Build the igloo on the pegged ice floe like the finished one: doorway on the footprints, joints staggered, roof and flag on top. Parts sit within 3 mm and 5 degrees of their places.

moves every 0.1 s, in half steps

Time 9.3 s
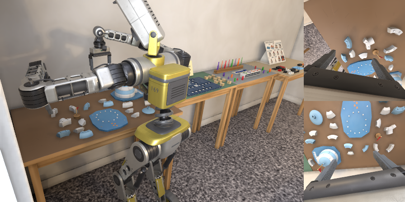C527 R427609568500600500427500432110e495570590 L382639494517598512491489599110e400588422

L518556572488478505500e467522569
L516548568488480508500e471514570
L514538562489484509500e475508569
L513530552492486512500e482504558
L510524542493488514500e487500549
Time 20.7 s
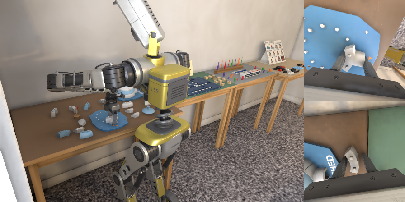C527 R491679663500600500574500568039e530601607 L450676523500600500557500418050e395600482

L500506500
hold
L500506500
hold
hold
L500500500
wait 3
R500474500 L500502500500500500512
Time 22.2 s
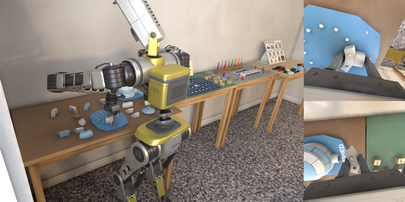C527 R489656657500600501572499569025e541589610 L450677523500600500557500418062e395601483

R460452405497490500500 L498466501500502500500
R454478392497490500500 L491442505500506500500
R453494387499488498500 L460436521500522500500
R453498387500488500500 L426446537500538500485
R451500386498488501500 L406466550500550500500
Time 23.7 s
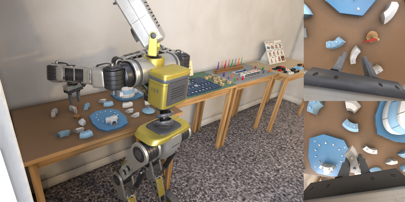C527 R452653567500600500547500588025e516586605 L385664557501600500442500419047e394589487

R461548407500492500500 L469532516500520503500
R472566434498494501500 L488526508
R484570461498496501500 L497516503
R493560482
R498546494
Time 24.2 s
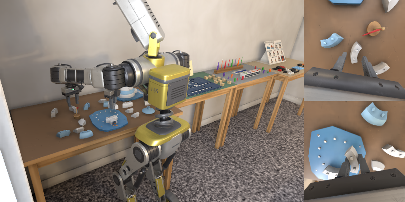C527 R447669554500600500544500590025e503595596 L382669558500600500437500422047e396593491

R500528500
R500514500 L500502500
hold
R500502500
hold
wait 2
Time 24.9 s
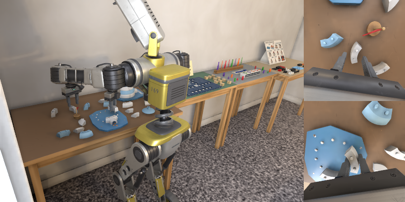C527 R447672554500600500544500590025e503598596 L382669558500600500437499422047e396593491

R500504500 L500514500500502500500e503500503
R499510498502498499500 L502530499e505508506
R499514498 L501536502
R500512500500500500500 L501536502
R501510502 L501528502
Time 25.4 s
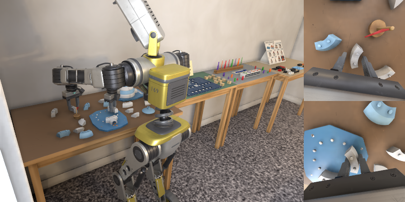C527 R446674554501600500543499590025e502599595 L382675559500600499437499423047e398596493

R500508500 L500520500
R500508500 L499510498
R500508500 L500506500502500499474
R500508500
R500506500 L500502500500500500500
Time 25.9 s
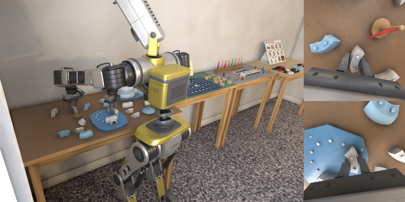C527 R447676554500600500543500590025e502600594 L382679559500600500436500423025e398598493

hold
L500500500
L500500500500500500494
hold
hold
R500500500
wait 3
R500500500500500500512
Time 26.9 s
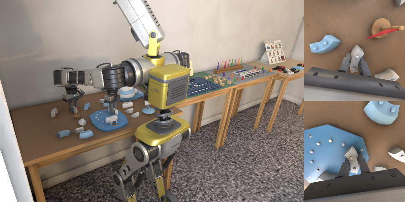C527 R447676554500600500543500590026e502600595 L382679559500600500436500423025e398598493

R500502500
R500504500
hold
hold
hold
R500498500 L502492499
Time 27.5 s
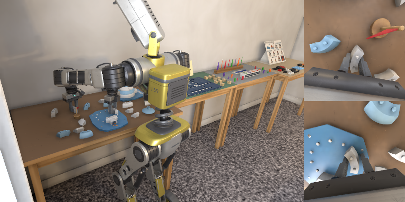C527 R447677554500600500543500590037e502600594 L382679558500600500436500423025e398598493

R500496500 L504470499500496500500
R500484500 L517446498500486500500
R500456500 L541432496500466500500
R514436504500498500500 L564438492500450500500
R550436518500492500500 L579458490499438498500e491468489
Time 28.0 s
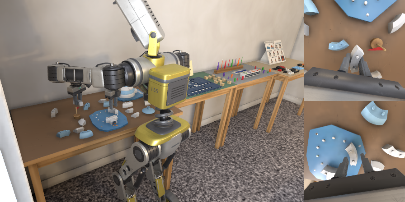C527 R449667554500600500542500591037e503596596 L393665557500600501461500408025e395591488

R584452530500488500509 L586478489499432498500
R608476539500486500500 L587490491499432498500
R619492540500484500500 L586496489499432498500
R622500540499482498500 L587500491500430500500
R623500541499482498500 L584504490500432500500
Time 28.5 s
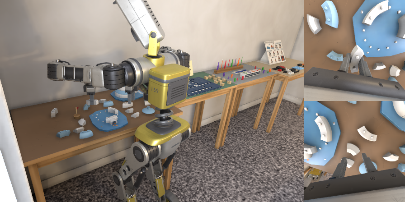C527 R479662565500600500528500596046e530590609 L416663555500600500523500403025e395588488

R623502541502482499500e635482512 L578508493500438500500e507504518
R622502543502482499500e642480499 L567510492499446498500e510504521
R620502541499482498500e650482481 L547514493499460498500
R622500540499484498500 L529516496500476500500
R622502540500484500500 L513514499500490500500
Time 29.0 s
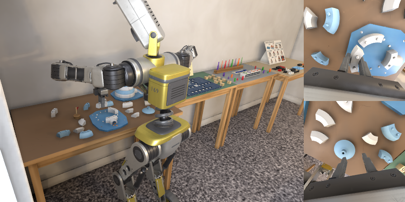C527 R511662577499600500513500599046e570585606 L430667553500600500556500417025e397590493

R619506542502484499500 L503510500
R611514539502484499500
R590522530500486497500
R560530520 L500500500
R530530511500496500500
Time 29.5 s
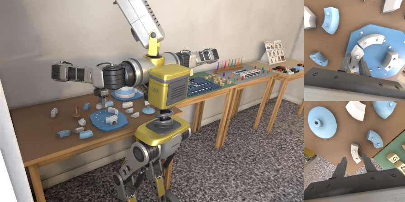C527 R534667585500600500501500600046e601584586 L430668553500600500557500418025e397591493

R511520506
R504510502
R500504500
R498502501
hold
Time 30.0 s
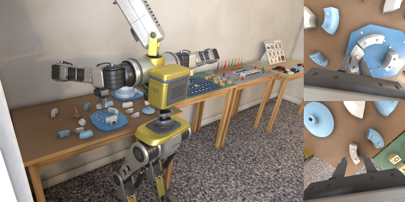C527 R535669585500600500501500600046e601584585 L430668553500600500557500418025e397591493

R500500500
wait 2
R497514497 L500506500503498500500
R498530494 L500514500
R499538496 L500522497
R500536497500502500500 L503526497
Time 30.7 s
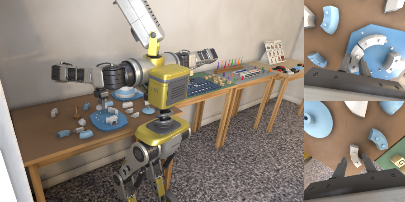C527 R535674585500600500501500600046e598585588 L430670553500600501557501418025e397592493

R500528500 L503524497
R500518500 L502518496
R500510500 L500512497
R500506500500500500474 L502508499
L500508500
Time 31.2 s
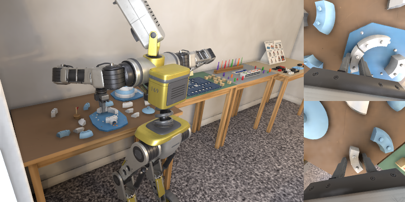C527 R535679585500600500502500600035e596586591 L430675553500600501557501418025e397595493

L500508500
L500508500
L500506500
R500500500500500500494 L500504500
hold
hold
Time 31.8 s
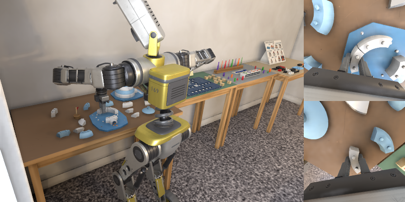C527 R535679584500600500502500600025e596586591 L430676553500600501557501418025e398596493

R494474500500498500500 L500502500500500500512
R486448496500492500500
R460434487502478499500 L500500500
R431434478500462500500
R407452472499448498500 L498496501
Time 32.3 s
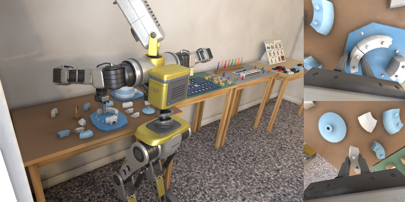C527 R524665581500600500481500598025e593585594 L430676553500600501557501418037e398596493

R392474467499440498500 L498490501
R385490462500438500500 L500466500
R385498459500438500500e346504557 L494442500500498500500
R387500455498436501500e346502536 L462436496500486500500
R389500451498436501500e350502516 L427446492500472500509
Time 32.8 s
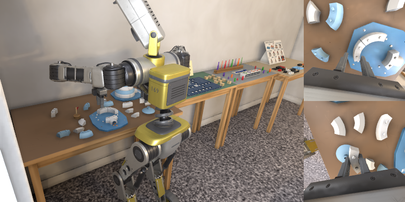C527 R494663570501600500429501571025e553587610 L425665552500600501563501422037e396590490

R391500441498436501500e354506500 L399468487500460500500
R394500436500436503500e359504484 L385486489500454500500
R402500429500436503500 L378498487499450498500
R408500424498436501500 L376498486499450498500e491496468
R416504422500440500500 L376502486500450500500e494496481
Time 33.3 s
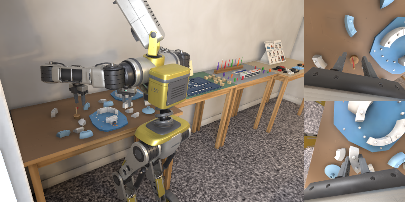C527 R467663551501600500402501519025e516589605 L393662548501600500590500457046e391588479

R426508429500446500500 L376500488498452501500
R446514447498460501500 L378502487498452501500
R467518468498476501500 L380504487500452500500
R485516486500488503500 L389512488501454502500
R496512495 L404522490501462502500
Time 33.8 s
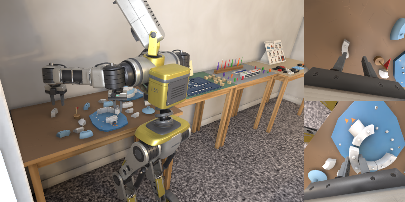C527 R456667541500600500400500492025e500592595 L362663545501600500600499500046e392590481

R500506500500500500500 L437528494498474501500
L466530498498486501500
R500500500 L486524502
L496514501
L500506500
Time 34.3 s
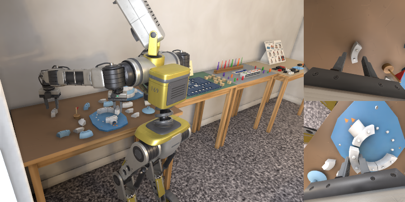C527 R456668541500600500400500492025e500592595 L355669544500600500600500509046e395595487

L500504500
hold
hold
hold
R500508500500498500500 L500514500500498500500
R498514501 L498528501
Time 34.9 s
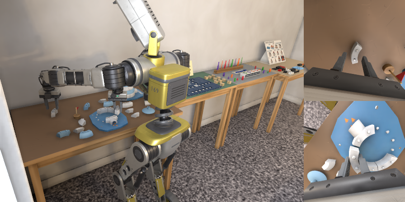C527 R457668541500600500400500492025e500593595 L355670544500600500600500509046e395596488

R497522500500498497500 L498538501
R496526501 L500536500
R496522498 L500528500
R497516500 L500520500
R497512500 L500512500
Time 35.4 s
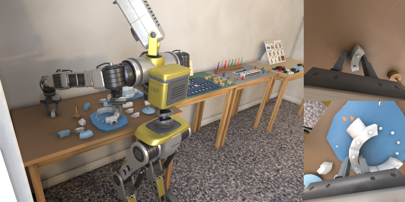C527 R456674541501600500400502491025e499596593 L354679544500600500600500510046e398601491

R500510500 L500506500501500502474
R500508500
R500508500 L500500500500500500500
R500508500
R500508500
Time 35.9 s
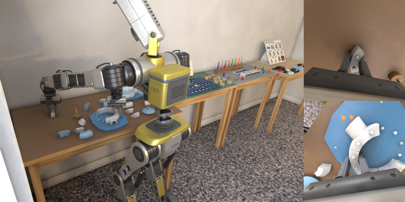C527 R456676541501600500400501491025e499597593 L354679544500600500600500510025e398601491

L500500500500500500494
hold
R500504500500500500500
hold
R500500500
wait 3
R500502500500500500512 L502474499
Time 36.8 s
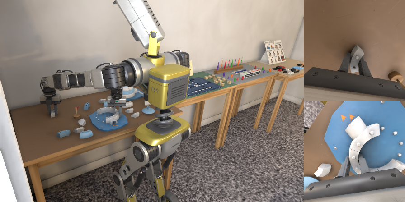C527 R456676541501600500400501491025e499597593 L355679544500600500600500510025e398601491

L507446499
L524420497
L547410496
R500498500 L576422493
R500490500 L601446489e481460445
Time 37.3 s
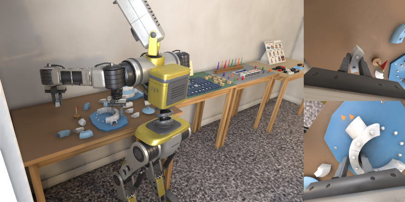C527 R456677541501600500400501491037e499597593 L364660543499600500600501510025e391590478

R501464502 L616472487
R502440509500508500500 L621490487
R513446539500532500500 L623500489499502498500
R523468573500558500510 L623502489
R528486590500572500500 L626506489
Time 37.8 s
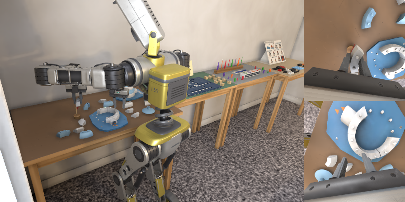C527 R459665551501600500402501520047e506591599 L400657540499600500600501509025e390587470

R528494590500576500500 L620512489e502500514
R529498589500576500500 L604524489
R529502589500574500500 L586534492
R527506586503570500500 L554540495
R523510578503564500500 L526538499
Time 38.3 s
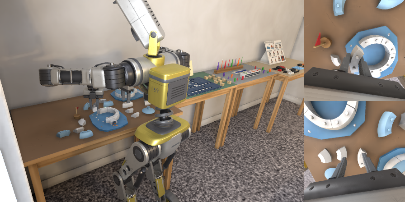C527 R466665575500600500437500578047e526590608 L422664538499600500600501509025e391590476

R519514558500548500500 L507526499
R513518539500530500500 L502514499
R506516519500514500500 L500506500
R501512507
R500506500 L498500501
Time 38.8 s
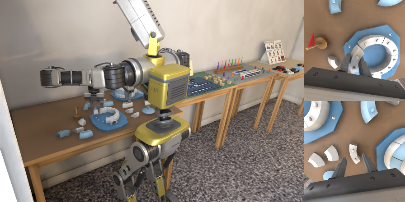C527 R468669582500600500454500589047e532592609 L422668538500600500600500509025e391592476

hold
R500502497
hold
hold
hold
R499514496 L502506499501502502500
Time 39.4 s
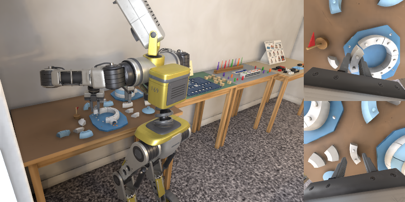C527 R468670582500600500454500589047e532593609 L422668538500600500600500509025e391592476

R498528494 L502514499503502503500
R499536496 L503524500
R500534500 L504526502
R502530499 L506524500
R500520500 L504518499
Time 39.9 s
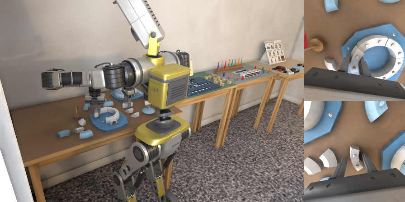C527 R468678581500600500454500589047e530597608 L423673538498600501600502508025e392595477

R500512500e494498500 L502512499
R500506500502500499473 L500510500
L500508500
L500508500
L500508500
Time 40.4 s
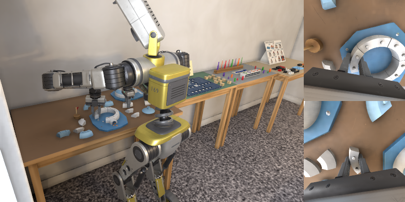C527 R468680581501600500454500589025e529597607 L423676538498600501600501508025e392597477

L500506500
R500500500498500501494 L498504501
hold
hold
L500500500
hold
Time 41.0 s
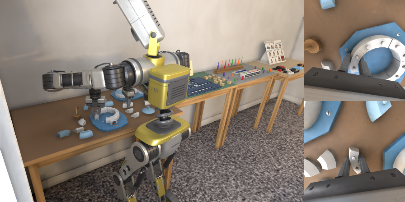C527 R468679581500600500454500589025e529597607 L423676538499600501600501508025e392597477

hold
hold
L500500500500500500512
hold
hold
L498502501
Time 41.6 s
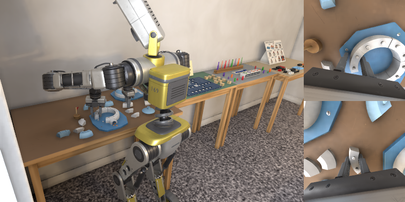C527 R468679581500600500454500589025e529597607 L423677538498600501600501508037e392597477

hold
L500500500
L500498500
L500496500
L500486500
L500462500
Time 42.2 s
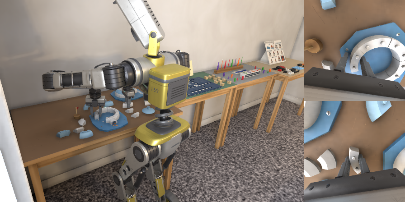C527 R468679581500600500454500589025e529597607 L423675538498600501600501508037e392597477

R499490498 L494444508
R496466495500502500500 L481438527500502500500
R487442482500510500500 L464446550499504498516
R469430455502522499500 L448468571499506498500
R453436427502532499500 L437490583499508498500e517494557
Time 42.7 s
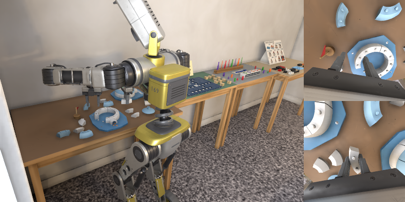C527 R465669576500600500461500592025e526593608 L416662548499600500600501505053e392591482

R441460408500542500500 L434500589500508500500e524498564
R433482399500548500500 L437506586500506500500e529504567
R432494395500550500500 L444516575500506500500
R431498393500550500500 L456524559
R432502395500550500500 L473530536503504500500
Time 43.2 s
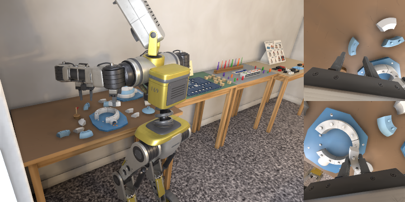C527 R448663549501600500503500600025e502595595 L400664569500600500600500500053e400593498

R434502396500548500500 L486530517
R438506401500546503500 L494522505
R446510417500540503500 L500512503
R462516441498528501500
R478518466500516500500 L500502500
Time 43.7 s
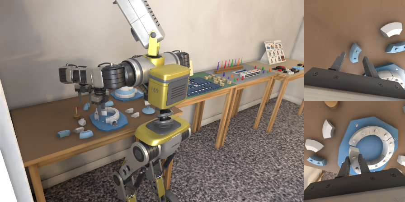C527 R433665525501600500540500592025e484600575 L399669571500600501600500498053e402596501

R491514487500508500500
R497510497
hold
hold
hold
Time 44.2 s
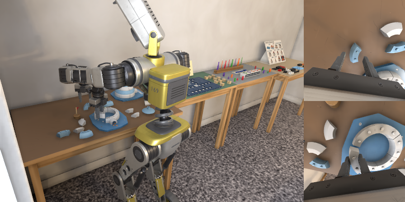C527 R432668524501600500543500590025e483601573 L399669571500600501600500498053e402596501

R500506503 L499514498
R500514503498500501500 L497530497498498501500
R501524504 L500538497
R503528503 L500536500
R503524503 L500528500
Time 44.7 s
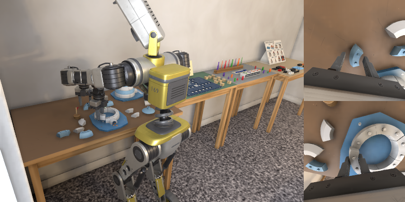C527 R432672524500600499543501590025e484604573 L398676571499600500600501499053e404600502

R501516502 L500520500
R500512503 L500512500
R501510502 L500506500500500500473
R500508500
R500508500
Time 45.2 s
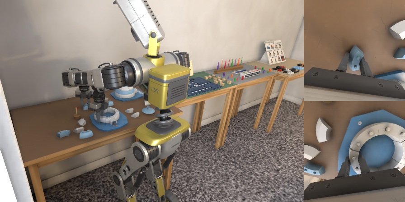C527 R432676525500600499543501590025e485605573 L398679571500600500600500499031e405602502

R500508500
R500506500
R500504500
hold
hold
R500500500
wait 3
R500500500500500500512
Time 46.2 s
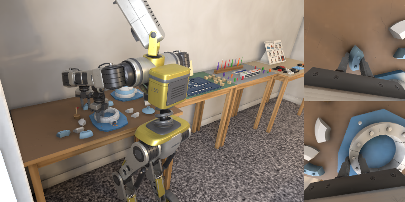C527 R432677525500600499543501590025e485606573 L398679571499600500600501499031e405602502

R500502500
hold
R500502500
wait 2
R500500500
R500498500
R500486500
R500460500
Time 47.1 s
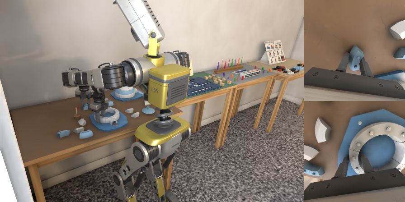C527 R432675525500600499543501590037e485605573 L398679571499600500600501499031e405602502

R511440506
R538438520500504500500
R564450537500504500516 L502490499
R583472555500494500500 L503466497
R590488567499480498500 L511438491500506500500
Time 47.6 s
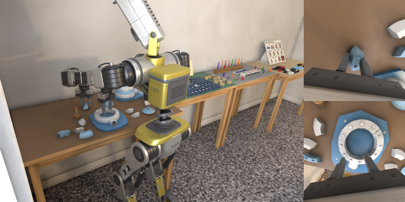C527 R444662532499600499543501590053e493598586 L399676570499600500600501499031e404600501

R591498577500468497500 L530418474499514498500
R589500581502460499500 L552420453499524498500
R588502583502456499500 L571446433500532500500e464464444
R588502583500456500500 L585476421500538500500e471476446
R586502584500460500500 L587496420499538498500
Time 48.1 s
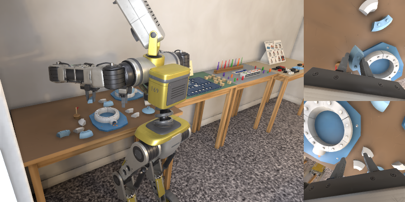C527 R468662554500600499509501600053e518594605 L414660557499600501597501476031e395591488

R588502583502464499500 L577508430499534498500
R589500579502466499500 L555518450497524500500
R590500576500470500500 L532522470497514500500
R592500576499472498500 L514518488
R591500577502470499500e627478485 L503512497
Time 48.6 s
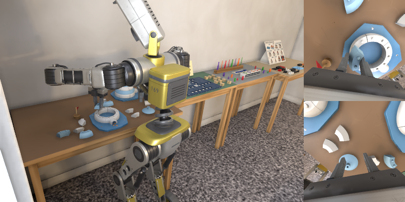C527 R492662576500600499479501598053e553588610 L426664545499600500590501457031e393592484

R590500576502470499500e621474475
R590500576502470499500 L500502500
R591502577500472500500
R588506574500472500500
R579514567500474500500
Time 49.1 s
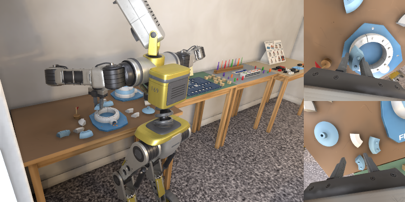C527 R516662597500600500454500589053e585584599 L426664545499600500591500458031e393593484

R564522553502478499500
R543528534502486499500
R521528519
R507520508500498500500
R500510500
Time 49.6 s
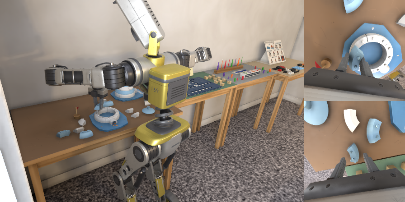C527 R526669605500600500444500583053e592585595 L426665545499600500591500458031e393593484

R499504498
hold
hold
R500516500 L501506502503502500500
R500530500 L503512500
